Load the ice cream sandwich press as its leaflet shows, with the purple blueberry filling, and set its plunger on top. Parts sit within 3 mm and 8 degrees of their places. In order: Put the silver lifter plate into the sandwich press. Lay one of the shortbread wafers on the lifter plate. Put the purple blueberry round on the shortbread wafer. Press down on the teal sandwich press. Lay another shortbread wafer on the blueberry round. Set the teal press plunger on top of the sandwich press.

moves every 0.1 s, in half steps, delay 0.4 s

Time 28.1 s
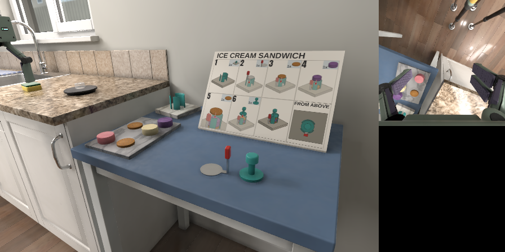C522 R388525390500600500401500514120e319495439

hold
B501499500
B502495500
B504489500
B506484500
B507479499
B509474499
B511470499
B512467499
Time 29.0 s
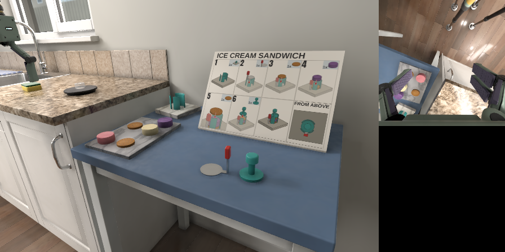C522 R391525391500600500401500514120e321495439

B513463499
B514461499
B515459499
B516458499
B516458499
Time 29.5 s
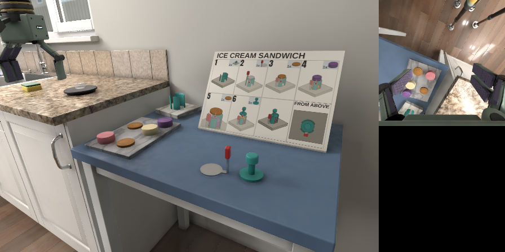C522 R408525394500600500401500514120e336495442

B515459499
B515458500
B514461499
B514462499
B513465499
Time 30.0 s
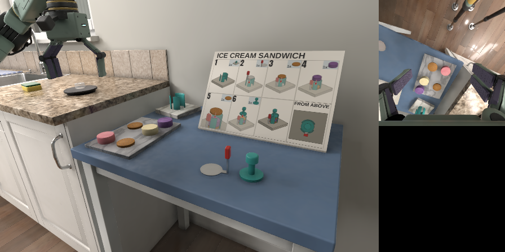C522 R432525399500600500401500514120e360495447

B512468500
B510472500
B508478499
B507482499
B505487500
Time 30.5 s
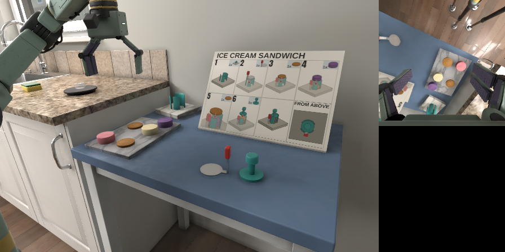C522 R454525403500600500401500515120e382495452

B503492500
hold
hold
R502500499500498500460
R514504492500482500460
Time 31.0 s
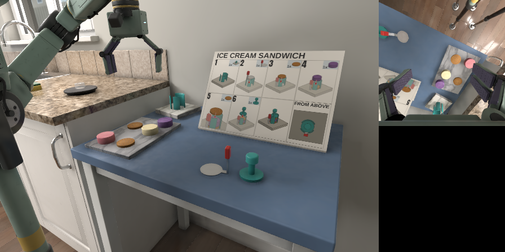C522 R465525405500600500401500515120e395495454

R530510483500464500460e526494491
R545516477500446500460e550506491
R558522471500430500460e562508487
R563522467500424500460e566510482
R562520466500422497460e569516483
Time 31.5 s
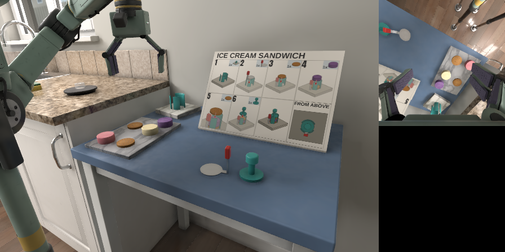C522 R467526404500600500400500505114e396494454

R563522467500422497464e565512478
R563522467500422500500e562510473
R563522467500422500500e559508470
R564522466500420497500e559512470
R564522466500422497500e557512469
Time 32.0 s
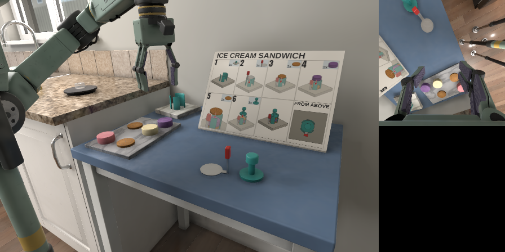C522 R483531396500600500418500442071e413496450

R563524465499422498500e551502461
R564522466500422497500e554512462
R563520467500422497500e554516462
R563524467500422500500e547506456
R561526469500422500500e541500454
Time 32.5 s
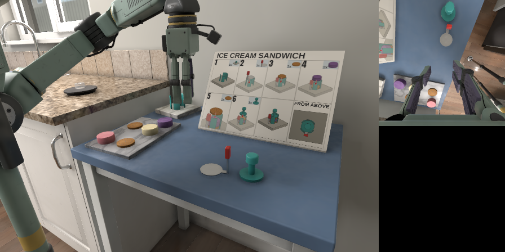C522 R500537387499600500478500402048e430499441

R553528472500422497500
R543534477500424497500e530516473
R533544484500424497500e528534487
R522550489499430498500
R511542495500448500500
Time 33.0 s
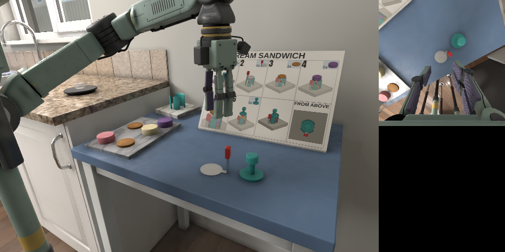C522 R517544378499600500550501413048e444500429

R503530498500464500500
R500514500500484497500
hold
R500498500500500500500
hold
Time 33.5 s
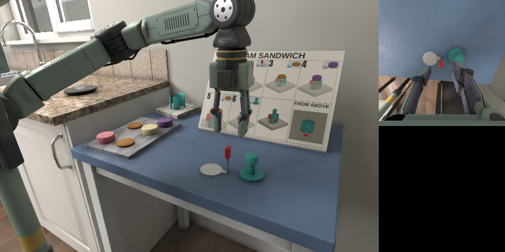C522 R523555374499600500590501457048e450506425

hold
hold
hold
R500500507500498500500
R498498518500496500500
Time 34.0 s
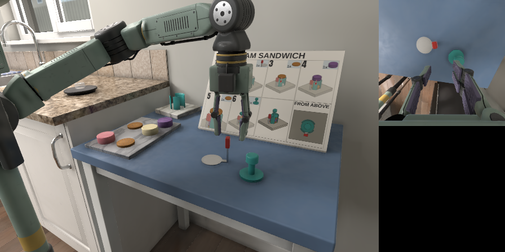C522 R523556374500600500592500461048e449506425

R497498524500496500500
R496498522500496500500
R496498515500496500500
hold
hold
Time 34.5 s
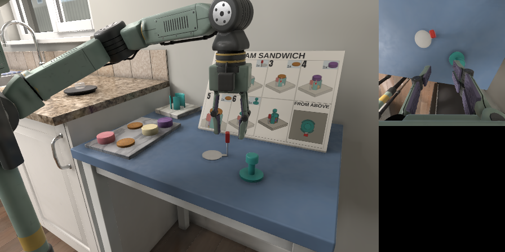C522 R523556377500600500593500463048e449506426

hold
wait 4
R503500510500496500500
R505500528500488500500
R507500551500480500500
R509500567500472500500
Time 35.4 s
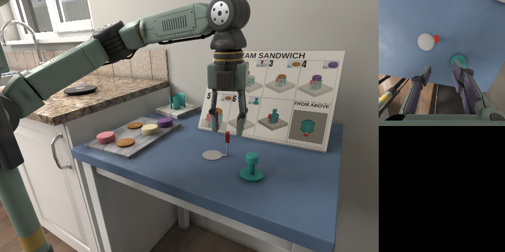C522 R522556379500600500594500465048e447505428

R509500565500472500500
R507500547500480500500
R503500525500490500500
hold
hold
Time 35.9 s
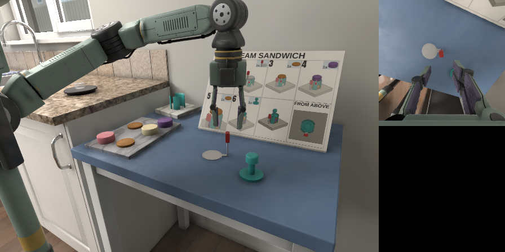C522 R524556391500600500598500481048e445505431

hold
R500500500
hold
hold
hold
R500510500
